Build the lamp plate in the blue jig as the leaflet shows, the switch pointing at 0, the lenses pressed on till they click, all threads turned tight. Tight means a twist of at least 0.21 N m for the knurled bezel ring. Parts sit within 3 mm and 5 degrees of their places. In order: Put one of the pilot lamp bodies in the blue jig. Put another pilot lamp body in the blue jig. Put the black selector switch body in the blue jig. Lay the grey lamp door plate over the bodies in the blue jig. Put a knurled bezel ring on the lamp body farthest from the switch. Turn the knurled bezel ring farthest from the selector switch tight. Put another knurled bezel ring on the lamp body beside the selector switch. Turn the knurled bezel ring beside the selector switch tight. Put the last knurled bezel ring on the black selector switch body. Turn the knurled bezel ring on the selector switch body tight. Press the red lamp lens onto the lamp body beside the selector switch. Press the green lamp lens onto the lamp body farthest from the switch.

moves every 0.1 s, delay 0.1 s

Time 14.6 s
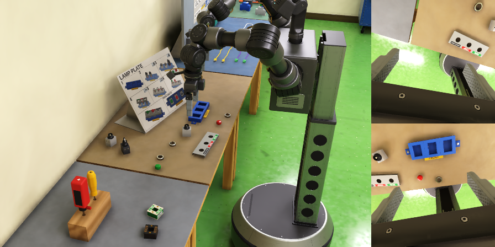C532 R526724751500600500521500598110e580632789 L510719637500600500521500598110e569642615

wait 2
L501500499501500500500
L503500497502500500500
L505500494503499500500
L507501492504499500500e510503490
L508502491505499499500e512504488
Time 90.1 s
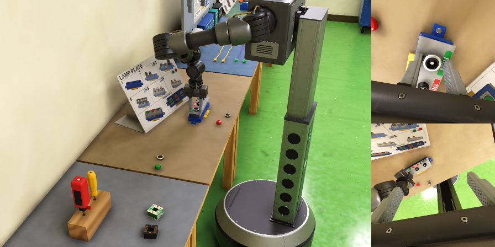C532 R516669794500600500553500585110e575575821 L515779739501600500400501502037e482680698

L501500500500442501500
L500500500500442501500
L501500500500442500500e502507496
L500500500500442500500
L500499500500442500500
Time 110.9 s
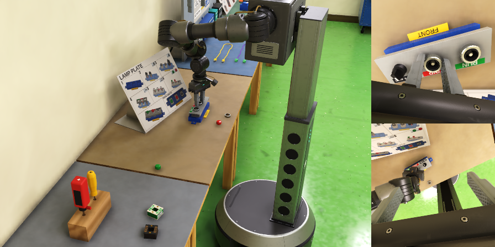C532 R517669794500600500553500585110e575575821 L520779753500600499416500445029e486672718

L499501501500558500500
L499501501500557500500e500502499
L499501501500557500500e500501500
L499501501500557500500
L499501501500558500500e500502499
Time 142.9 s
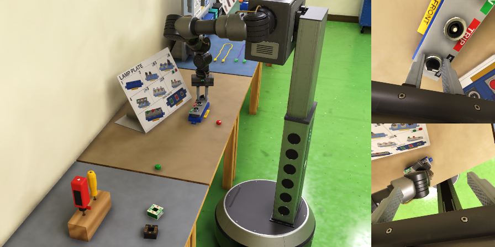C532 R516669794500600500553500585110e575575821 L524779768500600500402500521029e492671732

L500500501500557500500e500500500
L500500501500557500500e500500500
L500500501500558500500e500500500
L500500501500557500500
L500500501500558500500
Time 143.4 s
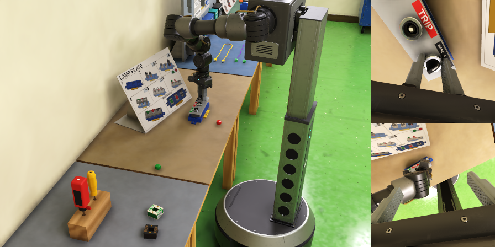C532 R516670794500600500553500585110e575575821 L524779768500600500466500594029e492671733

L500500501500558500500
L500500501500546500500
L500500500500524500500
L500500500500507500500
hold
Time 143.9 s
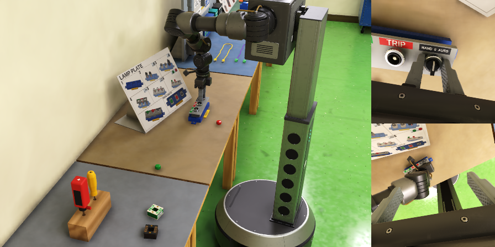C532 R516670794500600500553500585110e575575821 L524779768500600500536500593029e494666736

hold
L500500500500500500510
L500500500500500500508
hold
hold
L500500500500496500500
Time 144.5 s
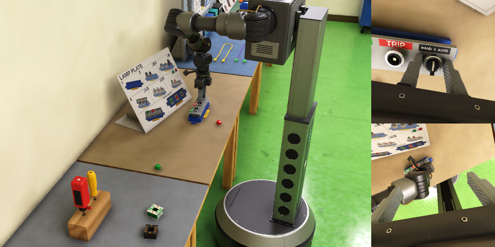C532 R516670794500600500553500585110e575575821 L524779768500600500537500593037e494666736

L501500500500477500500
L501499500500457500500
L500500500500445500500
L500500500500442500500
L500500500500442500500
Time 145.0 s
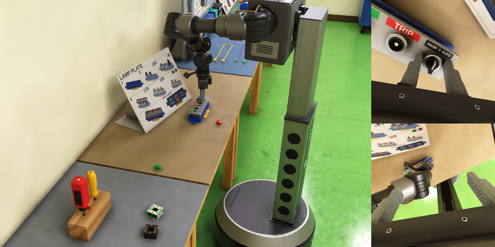C532 R516669794500600500553500585110e575575821 L524779768500600500477500597037e492672732

L500500500500443501500
L500500500500442501500
L501500500500443501500e499512493
L501500500500442500500
L501500500500443500500
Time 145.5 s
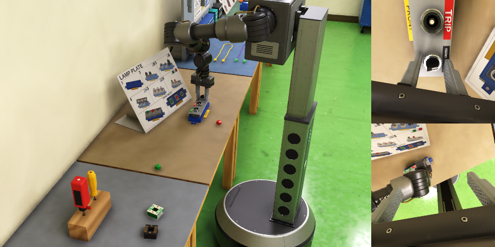C532 R516670794500600500553500585110e575575821 L524779768500600500405500531037e491679727

L500500500500443500500
L500500500500443501500
L500500500500442501500
L500500500500442501500e500502499
L500500500500443500500e500498501
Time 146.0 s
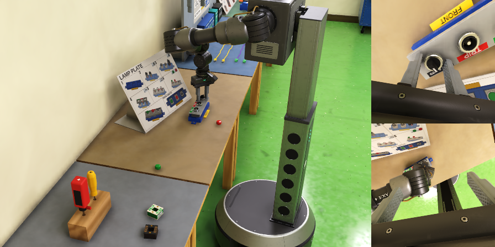C532 R516670794500600500553500585110e575575821 L524779768500600500423500436037e492685724

L500500500500443500500e500497501
L501500500500442500500e500500500
L500499500500443500500e500501499
L500499500500442500500e500499501
L500499500500442501500
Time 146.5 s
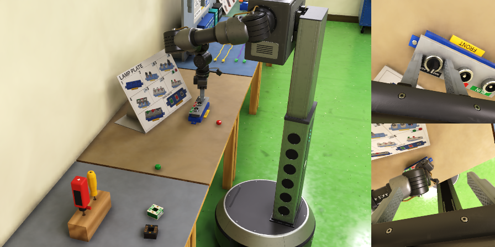C532 R516670794500600500553500585110e575575821 L524779768500600500514500401037e492684724

L500500500500443501500e500498502
L500500500500442500500
L500500500500442500500e500498501
L501500500500442500500e500500500
L500500500500442500500e500500500
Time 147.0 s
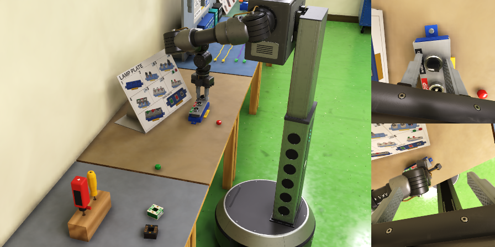C532 R516669794500600500553500585110e575575821 L524779768500600500592500460037e492684724

L500500500500442500500e499498500
L500500500500442500500
L500499500500447500463
L500500499500465500500e501506497
hold
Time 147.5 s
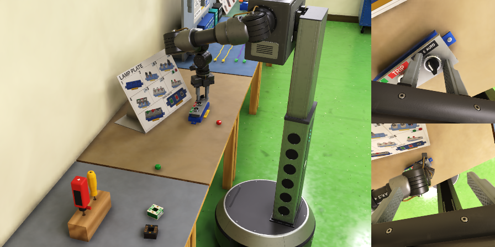C532 R516670794500600500553500585110e575575821 L524779768500600500585500553029e492687723

hold
L500500500500504500500
L500500500500523500500
L500500500500543500500
L500500500500555500500
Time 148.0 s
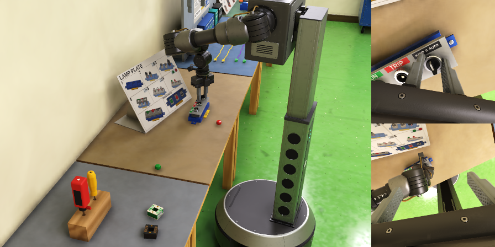C532 R516670794500600500553500585110e575575821 L524779768501600500592499540029e491685723

L500500500500558500500e500485510
L500500500500558501500
L500500500500558501500
L499500500500557500500
L499500500500557500500e501485510
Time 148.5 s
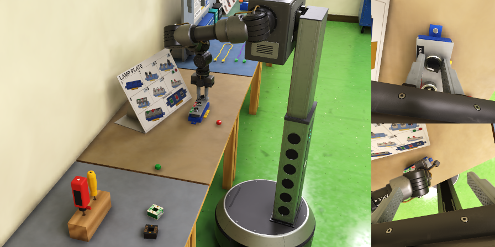C532 R516670794500600500553500585110e575575821 L525779768501600500582500443029e491678727

L499500500500557501500
L499500500500558501500
L498500501500558500500e503485511
L498500501500558500500e502490507
L499500501501557501500
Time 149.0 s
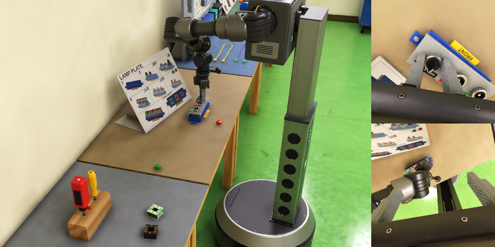C532 R517669794500600500553500585110e575575821 L525779768501600499496499400029e492671732

L499500501501558501500e500500500
L499500501500558500500
L499500501500558500500e500502499
L499500502500558500500e500500500
L499500502501557500500e499504497
